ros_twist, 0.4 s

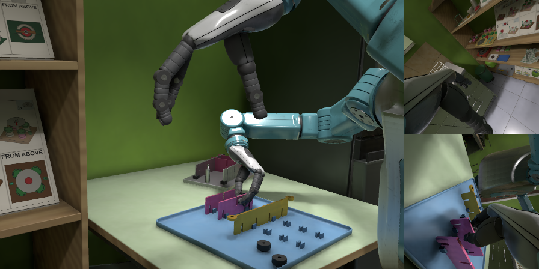R 279 -495 38, 42 27 -87, -45 89 5, 0, tips 15 41 124, 21 54 125, 4 55 125. L 542 5 337, -1 0 -100, -100 0 1, 96, tips 15 12 123, 21 -106 124, 4 -106 125. Base. Camera 708 470 400, -31 -93 -18, -95 31 3

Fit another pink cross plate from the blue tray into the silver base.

right_twist: {linear: {x: -0.002, y: -0.002, z: 0.103}, angular: {x: 0.00, y: 0.00, z: 0.00}}
right_gripper: {position: 0.000}
right_thumb: {thumb_x: 0.000, thumb_y: 0.000, thumb_z: 0.000}
right_index: {index_x: 0.000, index_y: 0.000, index_z: 0.000}
right_middle: {middle_x: 0.002, middle_y: -0.002, middle_z: 0.000}
left_twist: {linear: {x: 0.000, y: 0.000, z: 0.000}, angular: {x: 0.00, y: 0.00, z: 0.00}}
left_gripper: {position: 0.096}
left_thumb: {thumb_x: 0.000, thumb_y: 0.000, thumb_z: 0.000}
left_index: {index_x: 0.000, index_y: 0.000, index_z: 0.000}
left_middle: {middle_x: 0.000, middle_y: 0.000, middle_z: 0.000}
cmd_vel: {linear: {x: 0.000, y: 0.000}, angular: {z: 0.000}}
